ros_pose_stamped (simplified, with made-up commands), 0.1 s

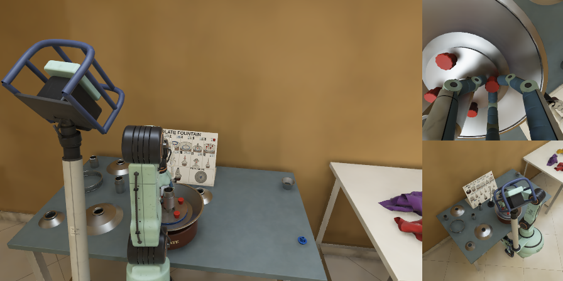R 279 39 140, 0 0 -100, 100 4 0, 23, tips 0 -21 146, 16 9 146, -16 10 146. Base. Camera -599 -237 913, 88 7 -47, 10 -99 4
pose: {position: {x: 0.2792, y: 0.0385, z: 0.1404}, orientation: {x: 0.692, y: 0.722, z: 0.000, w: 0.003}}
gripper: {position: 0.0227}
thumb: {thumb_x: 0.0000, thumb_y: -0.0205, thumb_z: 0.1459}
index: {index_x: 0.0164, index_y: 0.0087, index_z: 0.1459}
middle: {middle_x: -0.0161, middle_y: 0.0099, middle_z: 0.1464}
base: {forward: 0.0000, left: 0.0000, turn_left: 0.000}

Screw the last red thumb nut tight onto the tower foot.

pose: {position: {x: 0.2788, y: 0.0387, z: 0.1405}, orientation: {x: 0.740, y: 0.672, z: 0.000, w: 0.003}}
gripper: {position: 0.0055}
thumb: {thumb_x: 0.0000, thumb_y: -0.0022, thumb_z: 0.1373}
index: {index_x: -0.0037, index_y: -0.0018, index_z: 0.1332}
middle: {middle_x: 0.0044, middle_y: -0.0026, middle_z: 0.1327}
base: {forward: 0.0001, left: 0.0000, turn_left: 0.000}
